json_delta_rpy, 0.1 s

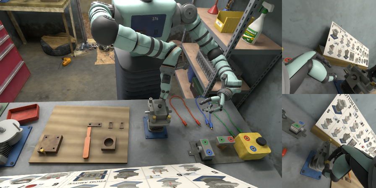R 452 -22 161, 0 0 -100, 86 -52 0, 3, tips 15 28 90, 15 51 92, 5 36 57. L 542 137 156, -20 -95 -26, -98 21 0, 12, tips 13 -22 104, 13 -56 105, 5 -37 62. Base. Camera 871 -292 678, -65 24 -72, 29 96 6

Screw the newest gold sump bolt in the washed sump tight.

{"right": {"position": {"x": 0.4, "y": -0.3, "z": -0.6}, "rotation": {"roll": -0.1, "pitch": 0.1, "yaw": -0.2}, "grip": 0.08, "thumb": {"thumb_x": -0.1, "thumb_y": -0.9, "thumb_z": 0.0}, "index": {"index_x": -0.5, "index_y": 1.3, "index_z": 0.1}}, "left": {"grip": 0.15}}
